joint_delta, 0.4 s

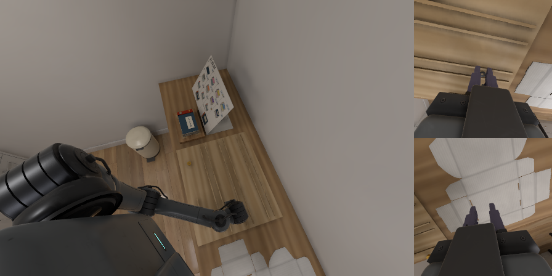R joints -54 3 8 134 15 -78 17, 139 -358 160, 3 -20 -98, -55 -82 15, 30. L joints -2 -2 -56 86 33 -85 -4, 273 -54 70, 0 0 -100, -45 -89 0, 14. Torso joints 652. Base. Head 47 66. Camera 201 43 942, 28 30 -91, 73 -68 0

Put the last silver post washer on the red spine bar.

R500501499500500500501500 L456564654608445464404497 B500500500 E500500
